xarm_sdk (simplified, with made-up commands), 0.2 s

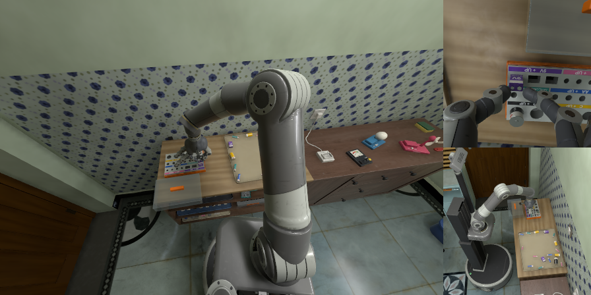R 481 322 959, 0 0 -100, -26 97 0, 18, tips 0 -22 176, 30 125 157, 0 19 178, -30 125 157. Base. Camera 16 162 1652, 62 4 -78, 7 -100 0
arm.set_servo_cartesian([481.1, 322.4, 959.4, -180.0, 0.1, -165.1])
arm.set_gripper_position(101)
arm.move_thumb(0.0, -22.1, 175.7)
arm.move_index(30.3, 124.5, 156.9)
arm.move_middle(0.0, 19.3, 177.7)
arm.move_ring(-30.3, 124.5, 157.2)
base.move(0.0, 0.0, 0.0)

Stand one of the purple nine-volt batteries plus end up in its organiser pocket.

arm.set_servo_cartesian([481.4, 322.4, 959.8, -180.0, 0.1, -165.1])
arm.set_gripper_position(73)
arm.move_thumb(0.0, -20.1, 174.7)
arm.move_index(30.3, 123.5, 157.9)
arm.move_middle(0.0, 16.3, 176.7)
arm.move_ring(-30.3, 123.5, 158.2)
